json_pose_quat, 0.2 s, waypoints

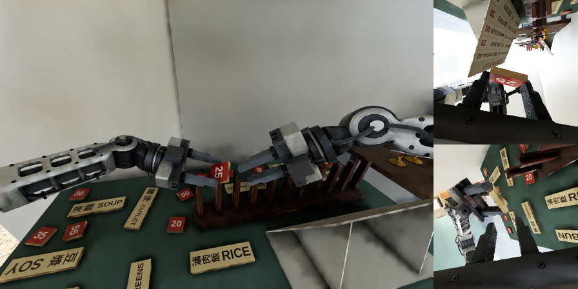R 376 -141 270, 29 78 -56, -19 -52 -83, 30. L 429 -79 243, -26 -94 -23, 88 -33 34, 49. Base. Camera 128 -19 501, 84 -18 -51, -21 -98 0
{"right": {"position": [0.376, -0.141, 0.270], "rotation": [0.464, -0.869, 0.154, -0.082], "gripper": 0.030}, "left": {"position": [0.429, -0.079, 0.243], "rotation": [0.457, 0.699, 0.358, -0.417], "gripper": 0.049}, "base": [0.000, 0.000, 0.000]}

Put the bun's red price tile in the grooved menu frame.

{"right": {"position": [0.376, -0.142, 0.269], "rotation": [0.464, -0.869, 0.153, -0.083]}, "left": {"position": [0.413, -0.083, 0.244], "rotation": [0.417, 0.664, 0.396, -0.478], "gripper": 0.036}}
